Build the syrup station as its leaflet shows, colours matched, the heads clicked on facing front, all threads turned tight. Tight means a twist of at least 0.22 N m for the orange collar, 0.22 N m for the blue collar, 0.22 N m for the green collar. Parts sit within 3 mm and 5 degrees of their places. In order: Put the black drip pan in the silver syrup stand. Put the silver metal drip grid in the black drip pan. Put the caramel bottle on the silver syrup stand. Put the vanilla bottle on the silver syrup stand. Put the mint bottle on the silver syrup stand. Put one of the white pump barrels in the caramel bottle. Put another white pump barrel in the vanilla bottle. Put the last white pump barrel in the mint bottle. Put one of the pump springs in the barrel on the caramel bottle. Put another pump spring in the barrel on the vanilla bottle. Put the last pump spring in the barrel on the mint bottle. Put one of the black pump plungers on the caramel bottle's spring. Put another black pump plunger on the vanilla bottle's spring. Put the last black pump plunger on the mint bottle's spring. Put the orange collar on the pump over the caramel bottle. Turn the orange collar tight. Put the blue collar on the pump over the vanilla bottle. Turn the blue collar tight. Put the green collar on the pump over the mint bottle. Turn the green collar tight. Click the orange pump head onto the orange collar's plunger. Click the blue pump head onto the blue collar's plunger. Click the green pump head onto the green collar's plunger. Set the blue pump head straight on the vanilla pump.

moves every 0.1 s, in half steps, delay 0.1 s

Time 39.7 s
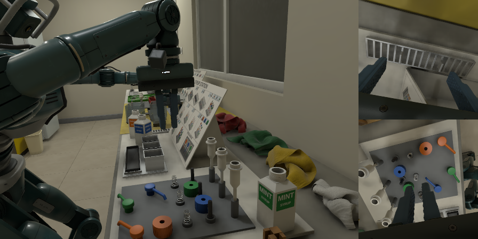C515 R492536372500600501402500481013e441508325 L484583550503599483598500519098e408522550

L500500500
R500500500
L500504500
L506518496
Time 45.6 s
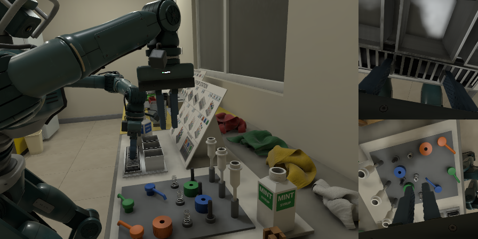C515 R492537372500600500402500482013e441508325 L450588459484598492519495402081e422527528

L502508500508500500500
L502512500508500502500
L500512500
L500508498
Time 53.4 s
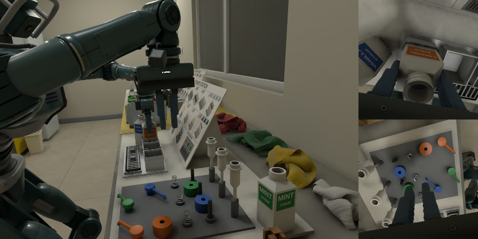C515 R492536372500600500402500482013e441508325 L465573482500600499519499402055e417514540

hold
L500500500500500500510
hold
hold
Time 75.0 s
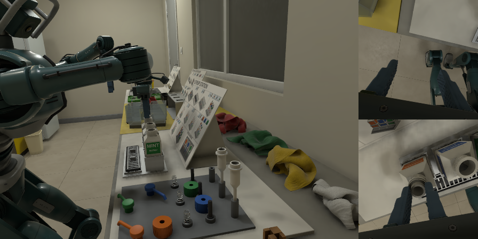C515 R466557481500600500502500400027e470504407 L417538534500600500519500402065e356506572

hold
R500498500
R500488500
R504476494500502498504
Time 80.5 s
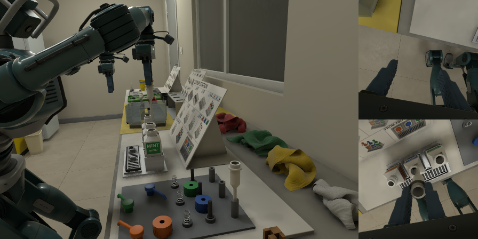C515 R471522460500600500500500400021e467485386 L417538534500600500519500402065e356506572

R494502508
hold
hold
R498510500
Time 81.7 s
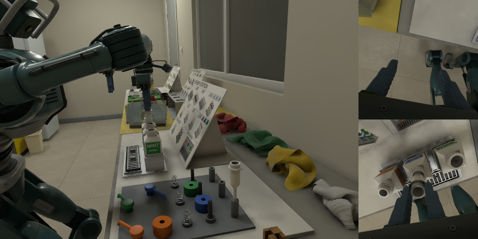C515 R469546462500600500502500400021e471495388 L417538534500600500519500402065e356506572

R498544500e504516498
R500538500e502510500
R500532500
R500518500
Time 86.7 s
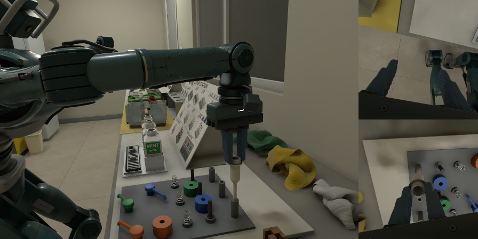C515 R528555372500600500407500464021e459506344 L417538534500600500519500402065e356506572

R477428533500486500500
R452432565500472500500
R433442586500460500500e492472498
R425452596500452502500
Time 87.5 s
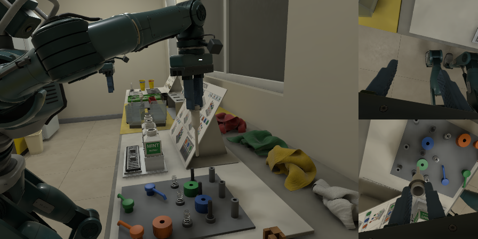C515 R505531401501600500436500423021e459496346 L417538534500600500519500402065e356506572

R417474606500442502500e519472549
R417476606502444502500e518468557
R419478604502450502500e520472567
R423484600500456502500e518476569
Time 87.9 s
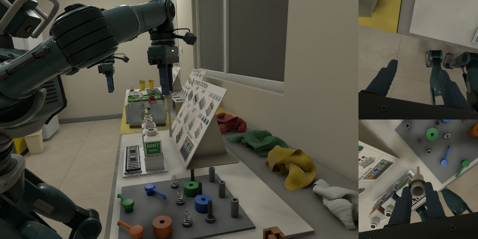C515 R488525423501600500475500403021e462490357 L417538534500600500519500402065e356506572

R438494580502468502500
R454502557502478502500
R477504527
R494502508500498500500
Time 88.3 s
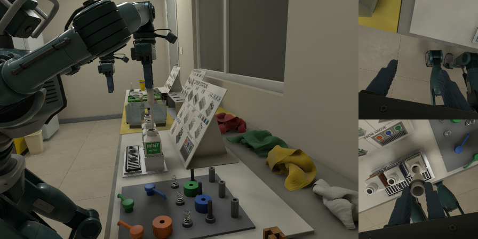C515 R474523441500600500501500400021e466487370 L417538534500600500519500402065e356506572

hold
hold
R500510500
R498522500
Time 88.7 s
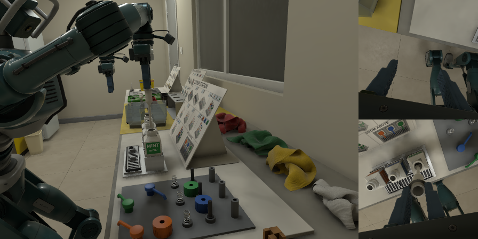C515 R473523442500600500502500400021e466486370 L417538534500600500519500402065e356506572

R498546500
R498568500
R498578500
R498578500502498500500e506530490
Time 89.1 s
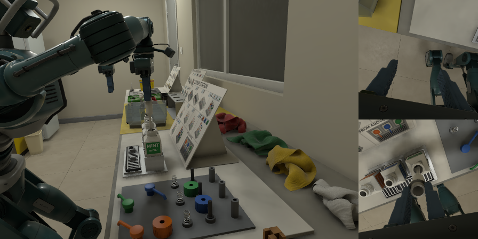C515 R473535442500600500502500400021e467491369 L417538534500600500519500402065e356506572

R498568500
R500554500
R500546500
R500544500
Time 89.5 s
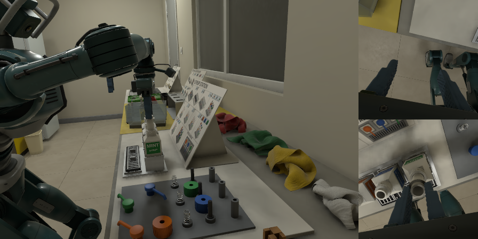C515 R473549442500600500503500400021e468497368 L417538534500600500519500402065e356506572

R500538500
R498532498
R498518500
hold
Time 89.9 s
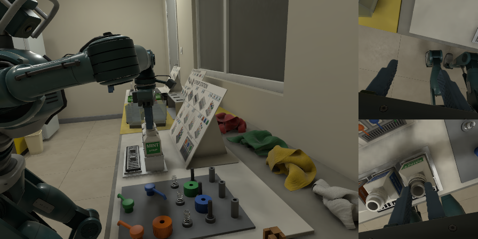C515 R473557442500600500502500400021e469501368 L417538534500600500519500402065e356506572

hold
hold
R500500500500500500514
hold
hold
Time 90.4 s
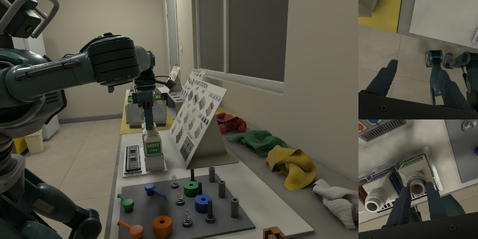C515 R472557442500600500502500400029e469501368 L417538534500600500519500402065e356506572

hold
R500494500
R502482500
R510474484500506500492
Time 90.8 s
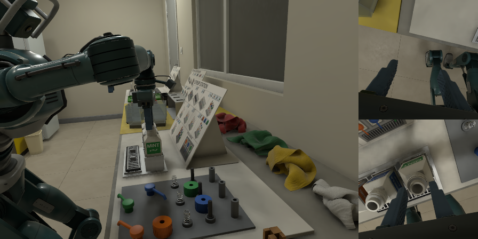C515 R472556442500600500502500400035e469501368 L417538534500600500519500402065e356506572

R525476455500514500500
R540492429500522500500e478498437
R549518413500530500500
R551544409500534500500
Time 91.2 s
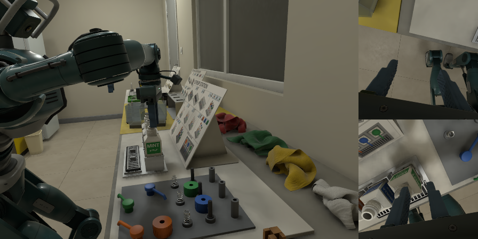C515 R479553431500600501490501401027e466500360 L417538534500600500519500402065e356506572

R549562411498536500500
R542572423498536500500
R534582437500532500500
R523578455500526498500
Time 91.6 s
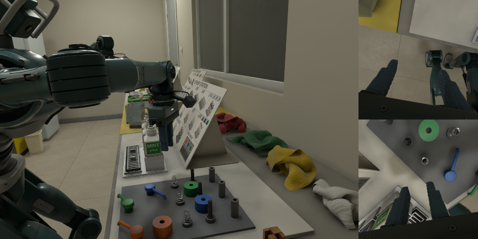C515 R489567413499600500463500407027e460507346 L417538534500600500519500402065e356506572

R513564476500518498500
R504542492500508500500
R502518498
Re500496500
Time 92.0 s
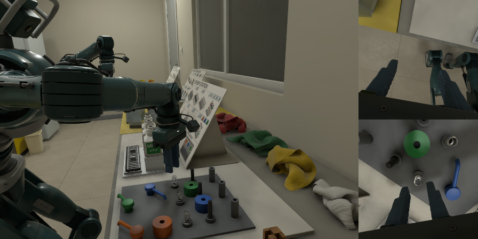C515 R491579408500600500453500412027e458512342 L417538534500600500519500402065e356506572

hold
hold
hold
hold
R502512498500502498500
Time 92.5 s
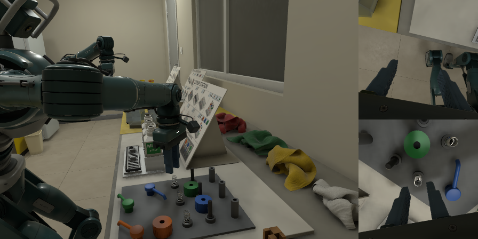C515 R491579408500600500453500412027e459512343 L417538534500600500519500402065e356506572

R504526498
R502536498
R500534498
R498522500
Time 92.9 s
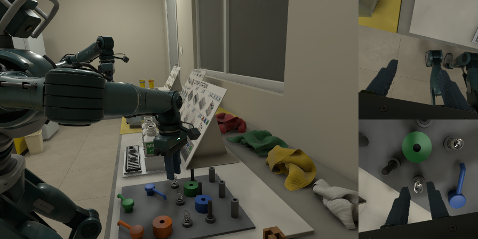C515 R492585408501600500452500412027e459514343 L417538534500600500519500402065e356506572

hold
hold
R500498500500500500484
hold
hold
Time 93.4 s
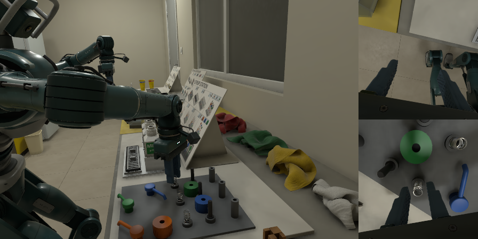C515 R492587408500600500452500412026e459515343 L417538534500600500519500402065e356506572

hold
hold
hold
R502484500
R502464500500498500500
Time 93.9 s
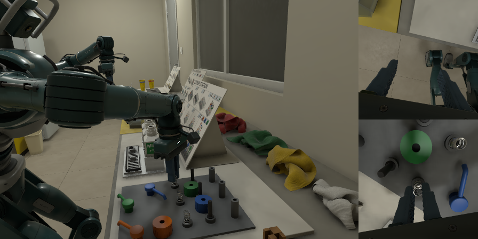C515 R492587408500600500452500412013e459515343 L417538534500600500519500402065e356506572

R498434506500494500500
R494408516500490500500e502466506
R487396536500486500500e509458518
R480398557500484502500e519460535
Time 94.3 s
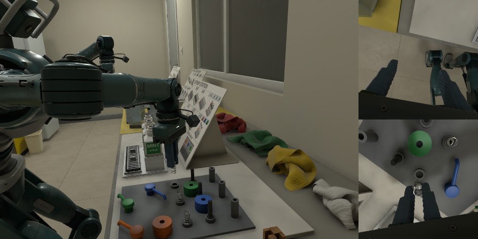C515 R491573409501600500456501410013e459510343 L417538534500600500519500402065e356506572

R472412577498482502500e528460555
R467426589498480500500e532460571
R463440599500478500500e532466581
R459454607502478500500e529472589
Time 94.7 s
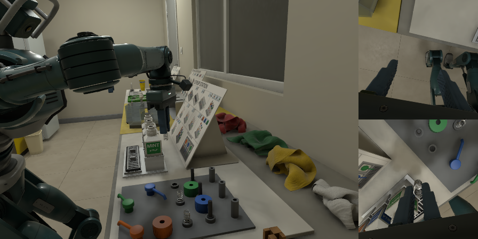C515 R485553425500600500469500405013e464501354 L417538534500600500519500402065e356506572

R457466611500478500500e525474597
R457474613500478500500e519476605
R457482615502480502500e511480606
R457490615502480502500
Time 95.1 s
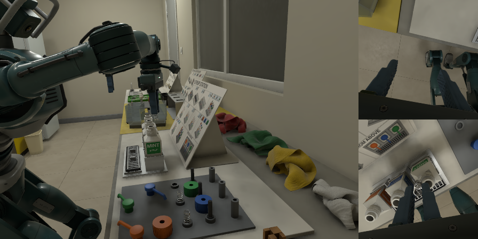C515 R476544449501600499486499401013e470495376 L417538534500600500519500402065e356506572

R457498613502482500500
R459506605502484500500
R470512579500488500500
R481514551500492500500
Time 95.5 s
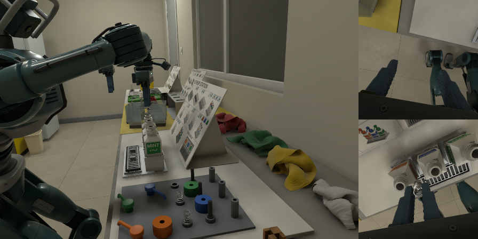C515 R467543474500600500500500400013e469493400 L417538534500600500519500402065e356506572

R491512526
R496506512
hold
hold
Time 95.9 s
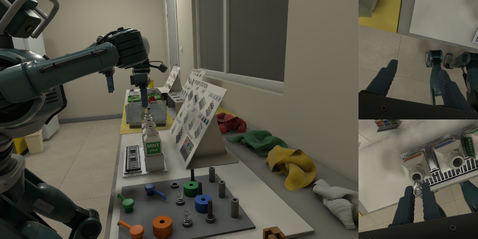C515 R464546481500600500503500400013e468495407 L417538534500600500519500402065e356506572

hold
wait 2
R506508500
R510516500
R508516500
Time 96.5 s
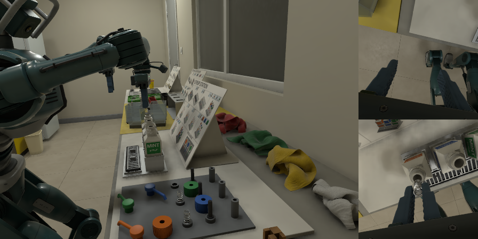C515 R465547481500600500503500400013e468495407 L417538534500600500519500402065e356506572

R504510500
R500508500
R500508500
hold
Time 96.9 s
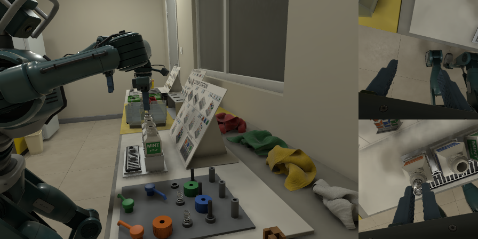C515 R466549481500600500503500400013e468497407 L417538534500600500519500402065e356506572

hold
hold
R498518500
R498534500500500500512
R500528500
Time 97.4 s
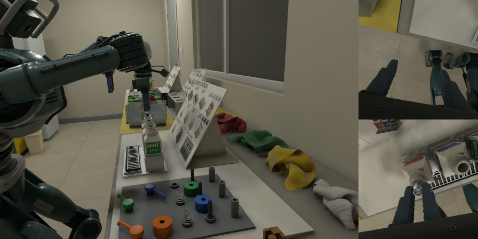C515 R466551481500600500503500400013e469498407 L417538534500600500519500402065e356506572

hold
hold
R500498500
R500492500
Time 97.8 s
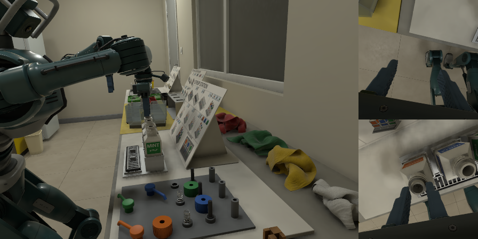C515 R466555481500600500503500400025e469499407 L417538534500600500519500402065e356506572

R502484494
R511474466500506500500
R522472435500512500503
R533480407500516500500e509482406
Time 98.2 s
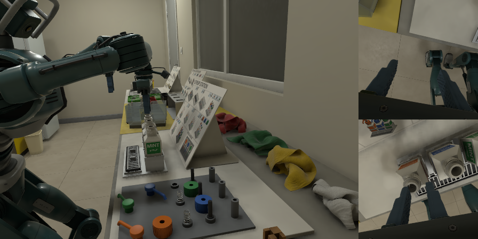C515 R467550476500600500500500400025e469498404 L417538534500600500519500402065e356506572

R537494389500518500500
R537502383500522500500
R539508381500524500500
R539514381498526500500
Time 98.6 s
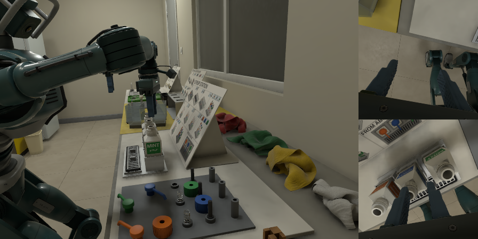C515 R475549452500600501485501401028e471496381 L417538534500600500519500402065e356506572

R537518383498526500500
R537522385498526500500
R537524385498526500500e461518403
R537530385498526500500e457518413
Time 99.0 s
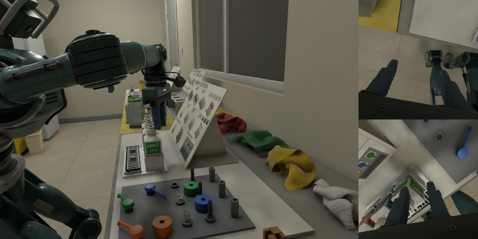C515 R483554426500600500466500406028e465501357 L417538534500600500519500402065e356506572

R537536387500526500500e454526421
R537544391500526500500e454526431
R535552395498524500500
R531564405498520500500
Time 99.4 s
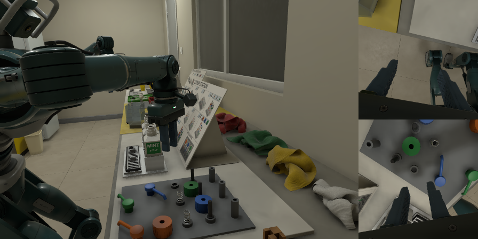C515 R491563402500600501448501415028e455506339 L417538534500600500519500402065e356506572

R526572419498518500500
R516568446500514500500
R507556476500508498500
R502532492
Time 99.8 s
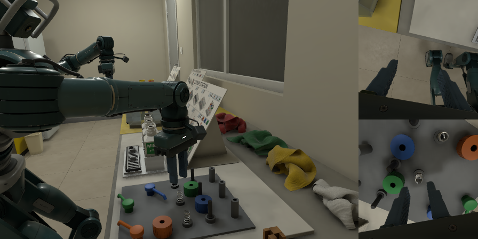C515 R496577387500600501437500422028e448512331 L417538534500600500519500402065e356506572

hold
hold
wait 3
R500498502
hold
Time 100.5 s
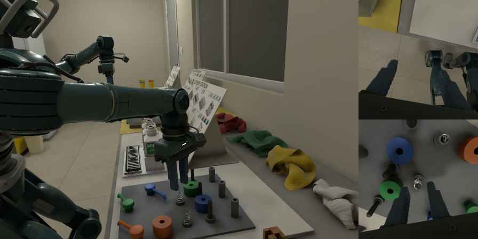C515 R496580387501600500437500422028e448513331 L417538534500600500519500402065e356506572

hold
hold
R500512502
R498522502
R498532502500500502500
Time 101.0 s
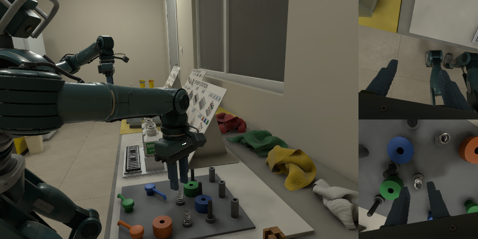C515 R496581387501600500437501422028e448513331 L417538534500600500519500402065e356506572

R500532500
R500522500
hold
hold
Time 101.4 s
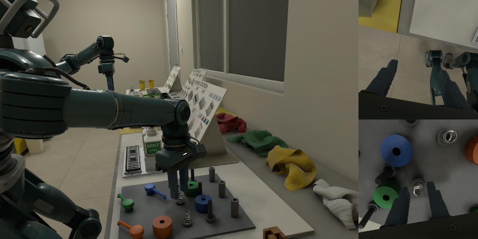C515 R496587387500600500437500422028e449514332 L417538534500600500519500402065e356506572

R500500500500500500483
hold
hold
hold
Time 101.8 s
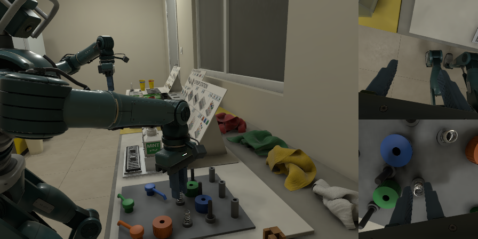C515 R496587387500600500437500422015e449514332 L417538534500600500519500402065e356506572

hold
hold
R500484500
R500466504
R493442522500494500500
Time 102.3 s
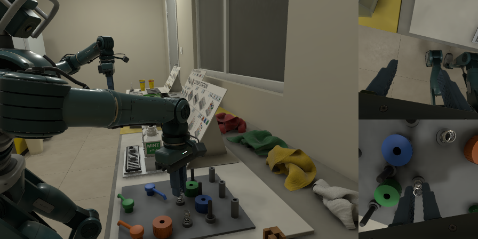C515 R496584387500600500437500422013e449514332 L417538534500600500519500402065e356506572

R485424546500486500500e510474510
R476420567500482500500e525468529
R472424583500478500500
R469430591500474500500
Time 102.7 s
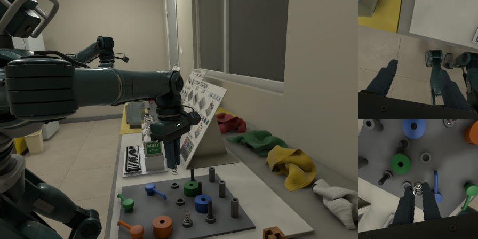C515 R492568399500600500446500416013e452509334 L417538534500600500519500402065e356506572

R467434595500472500500
R465440599500472500500
R465442601500472500500
R465448601500470502500e536464581
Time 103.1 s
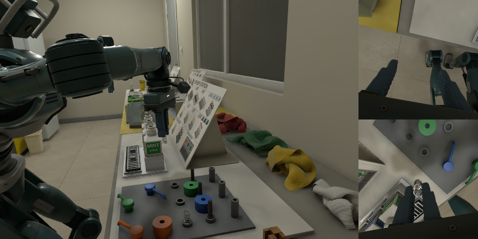C515 R484554420500600500465500406013e461503347 L417538534500600500519500402065e356506572

R463452601500470502500e530462585
R463456605502472500500e525468591
R463462607502474500500e521474599
R463478607500476500500e515480600
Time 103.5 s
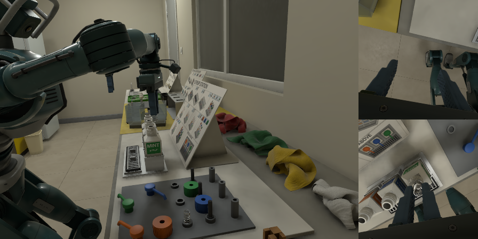C515 R476543443500600500487500401013e468495366 L417538534500600500519500402065e356506572

R465494599502480500500e509488594
R474512569502486500500
R485526536502490500500
R496524514
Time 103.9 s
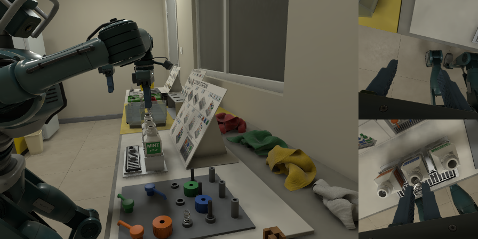C515 R470543461500600500500500400013e470493386 L417538534500600500519500402065e356506572

R500514506
hold
hold
hold
hold
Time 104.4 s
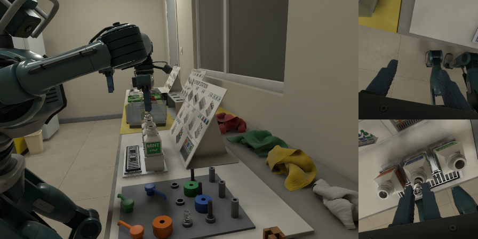C515 R470546462500600500501500400013e470494388 L417538534500600500519500402065e356506572

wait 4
R500500498
hold
hold
hold
R496508502
R494516502
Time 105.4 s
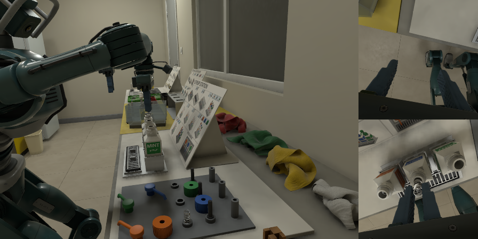C515 R470546462500600500501500400013e470494387 L417538534500600500519500402065e356506572

R496516500
R500510500
R500508500
R500508500
